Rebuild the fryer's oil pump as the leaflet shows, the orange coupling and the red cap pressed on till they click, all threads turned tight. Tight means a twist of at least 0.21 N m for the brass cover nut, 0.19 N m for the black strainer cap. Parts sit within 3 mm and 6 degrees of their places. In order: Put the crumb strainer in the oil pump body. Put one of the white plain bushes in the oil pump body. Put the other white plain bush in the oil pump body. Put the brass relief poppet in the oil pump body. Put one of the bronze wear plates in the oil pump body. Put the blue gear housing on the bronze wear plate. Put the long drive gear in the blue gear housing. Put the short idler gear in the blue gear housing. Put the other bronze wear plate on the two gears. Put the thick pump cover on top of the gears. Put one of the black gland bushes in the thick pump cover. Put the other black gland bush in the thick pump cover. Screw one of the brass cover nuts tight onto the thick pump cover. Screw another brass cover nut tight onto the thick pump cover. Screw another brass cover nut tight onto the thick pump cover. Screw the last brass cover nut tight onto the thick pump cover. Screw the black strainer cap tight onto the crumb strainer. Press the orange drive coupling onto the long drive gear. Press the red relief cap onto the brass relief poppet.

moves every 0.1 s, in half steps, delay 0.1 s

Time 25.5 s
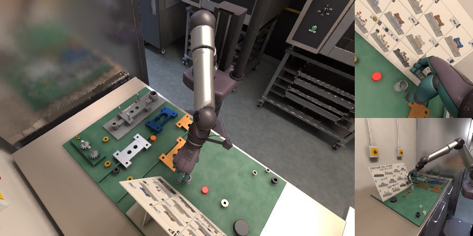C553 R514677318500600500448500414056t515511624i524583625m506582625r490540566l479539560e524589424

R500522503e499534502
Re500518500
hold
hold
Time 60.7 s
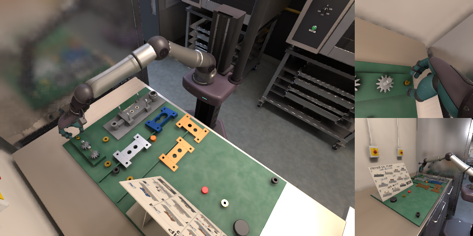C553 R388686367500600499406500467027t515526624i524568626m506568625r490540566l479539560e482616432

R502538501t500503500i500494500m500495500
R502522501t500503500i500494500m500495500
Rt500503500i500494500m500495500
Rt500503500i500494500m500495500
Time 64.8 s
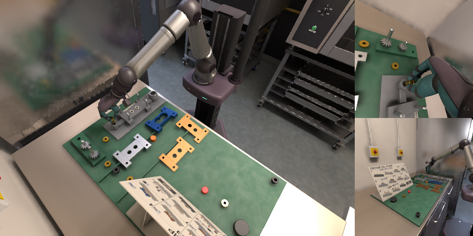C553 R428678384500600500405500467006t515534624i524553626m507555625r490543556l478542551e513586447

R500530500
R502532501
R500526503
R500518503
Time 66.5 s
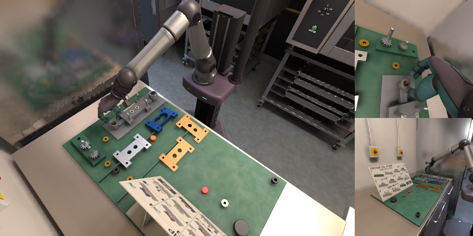C553 R428675384500600500406500467027t515526624i524568625m506567625r490541560l478539555e514585447

Rm500499500l501500502
Ri500499500
Rr500500502l500500502
Rl500500502
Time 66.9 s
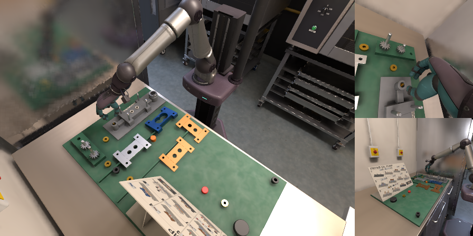C553 R428672384500600500405500467024t515527624i523566625m506566625r490541565l478539558e515584448

hold
Rt500499501i500502501
Rt500491502i499512502m499493496
Rt500477502i497525502m499481478r500499501
Rt500467499i493533498m499479462
Rt500470497i493527496m500486461l501500501
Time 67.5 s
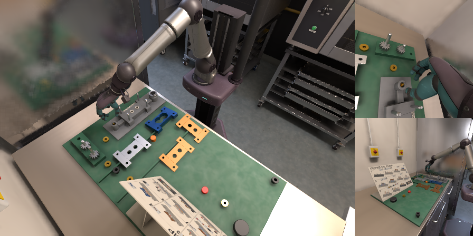C553 R428672384500600500405500467041t515512627i522585628m505552611r490541565l478539559e515584448

Rm500498474
Rm501499490
Rm501500494
hold
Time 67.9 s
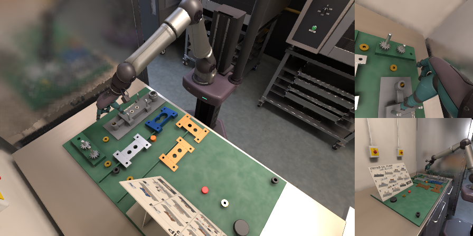C553 R428672384500600500405500467071t515488623i516606624m506544578r490540566l479539560e515584448

R508496499498504499500t500515501i499489501
R524488491494508498500t500516501
R556488480488518499500t500514501i499487501
R588494467482530501500t500511500i500487500
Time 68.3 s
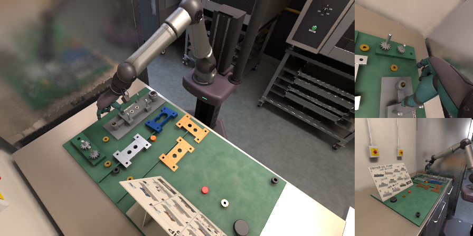C553 R430671383500600498405500470052t515502624i515595625m506544575r490540566l479539560e517583448

R617506456475540503500t500512500i500487500
R635514449471548505500t500505500i500489500
R644520447468552506500t500504500e578490487
R648524445468554508500t500498500i500499500e570496481
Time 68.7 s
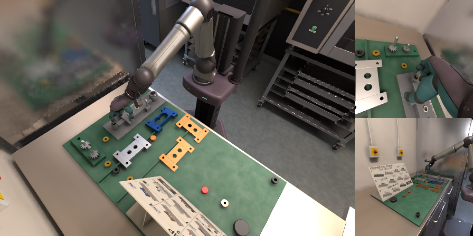C553 R448672375497599485400496492035t515512625i515580625m506544575r490540566l479539560e530581446

R649528443469556511500t501504500i501496500m500500499r500500499l500500499
R649530443469556514500t500503500i500499500r501500500l500499500
R651534441469556517500i500496500l500500499
R651534441470556520500i500501500r500500501l500500501
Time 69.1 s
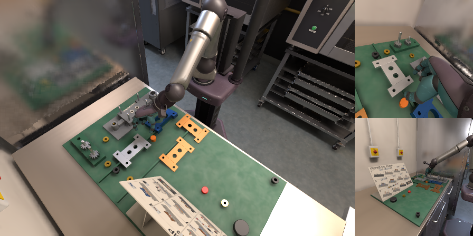C553 R472677365484595472403491523031t515515625i515577625m506544574r490540566l479539559e541582441

R648536442471554521500m500500501
R643538445475552523500
R625538452480544520500
R602536462485536516500
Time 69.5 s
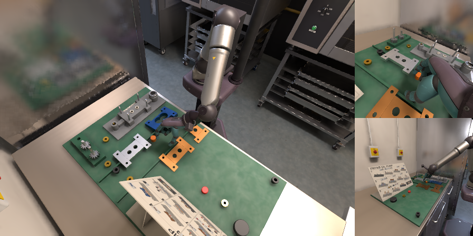C553 R495683355464587466416486552031t515515625i515578625m506544575r490540566l479539560e552589427

R569530475490524510500
R540518488
hold
hold
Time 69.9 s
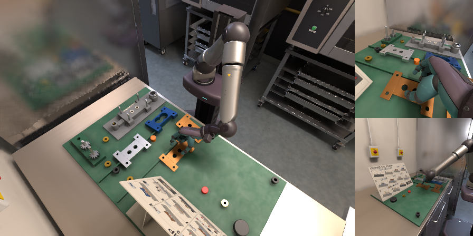C553 R506687351454582466425484564031t515515625i515578625m506544575r490540567l479539560e557595420

hold
hold
R499512502
R499526502497500500500
R499534502
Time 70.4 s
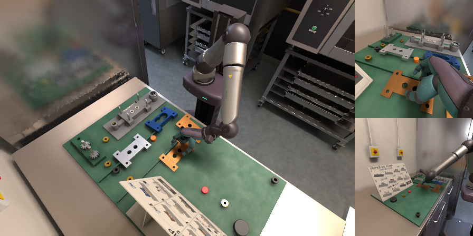C553 R506688351454582466425485564031t515515625i515578625m506544575r490540567l479539560e558595419

R500534503
R500528503
R500522503
R500514503
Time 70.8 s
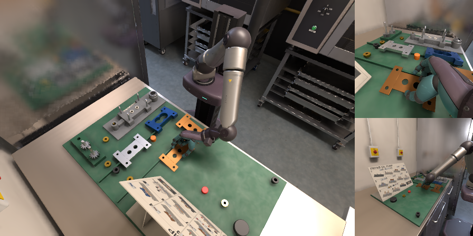C553 R506694351454582465425485564031t515515625i515578625m506544575r490540567l479539560e559598417

R500508503
R499504504
hold
hold
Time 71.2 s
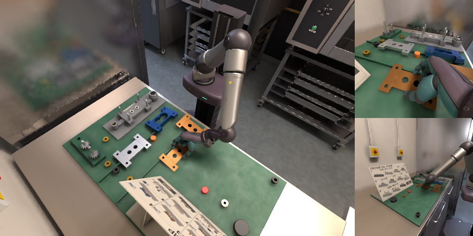C553 R506695351454582465425485564031t515515625i516578625m506544575r490540567l479539560e559598416

R499500502t500505500i499495500
R499498502
Rt500501500
Rt500499500i500499500
R500500503t501516497i502484497m500500498r500500498l500500498
Rt502533490i504469490m500500497r500500497l501500497
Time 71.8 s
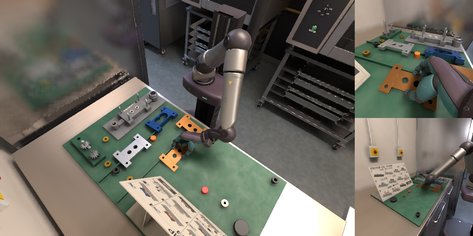C553 R506695351454582465425485564028t515517625i515576625m506544575r490540566l479539560e559598416

Rt504544482i506457482m500500497
Rm500500497r500500497l501501497
Rm500500497r500500497
Rm500500497r500500497l501500498
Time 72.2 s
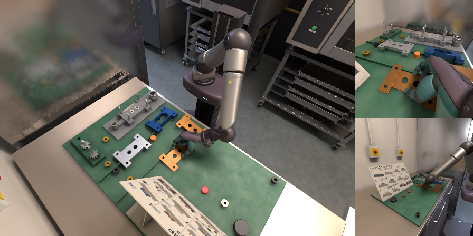C553 R506695351454582466425485564023t516521624i516575625m506544571r490540563l479540556e559598416

Rm500500497r500500497l500500498
hold
Rm500500497r500501497l500500498
hold
R498488503m500500497r500501498l500501498
R496468505
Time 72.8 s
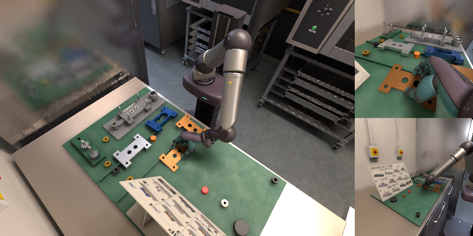C553 R506695351454582466425485564023t517522624i516575625m506544566r490541558l479540553e559598416

R481444521498498499500m500501498r499501498e478464541
R458422548497500498500
R432414576496500495500m500501499r500501499l500501499
R410416598495500494500
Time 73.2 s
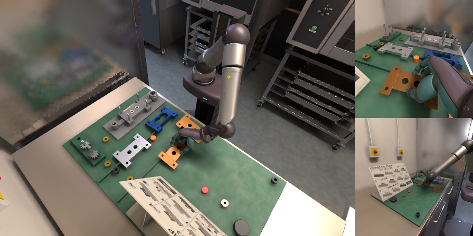C553 R502687355455582465424486564024t514522624i516575625m506545563r490542556l478541552e554591425

R398422611495500494500
R393432617495500494500
R390438620495502494500
R389444622495502494500
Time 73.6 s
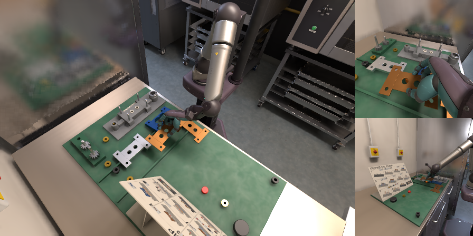C553 R486675371459583462424491564024t513522624i516575625m506545563r490542556l478542551e547581444

R388450623495502494500
R387454625495502494500
R387462625495502494500
R389470622495500494500
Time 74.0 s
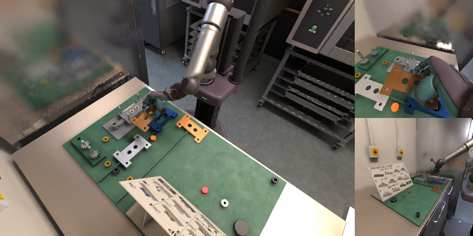C553 R467667390462583460424496565024t513522624i516575625m506545563r490542556l478542551e543577461

R403484610
R422500589497500498500
R448510561
R472508534
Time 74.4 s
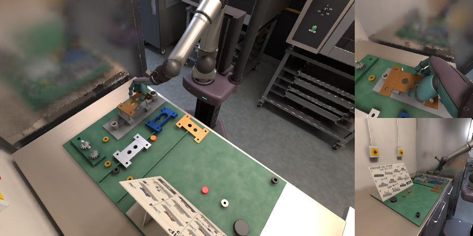C553 R452665407464584459424500565024t513522624i516575625m506545563r490542556l478542551e542576467

hold
hold
hold
hold
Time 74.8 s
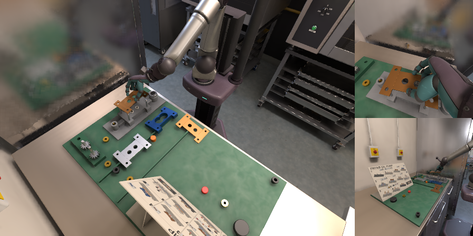C553 R449667409464584458424500565024t513522624i516575625m506545563r490542556l478542551e542576467

R503504502497506500500
R503508502493510500500
R504514501492512501500
R503514500492512501500
R503516500
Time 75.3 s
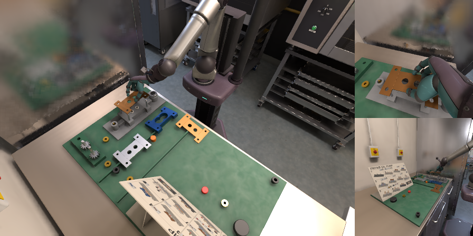C553 R450668409462582458427502569024t513522624i516575625m506545563r490542556l478542551e542576464

R502516501
R502516504497502500500
R502516504
R500516503
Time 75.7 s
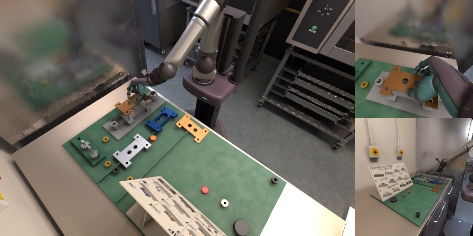C553 R450671409461581457429503571024t513522624i516575625m506545563r490542556l478542551e542577462

R500516503501500498500
R500516503502500497500
R500516503
R499514502505500496500
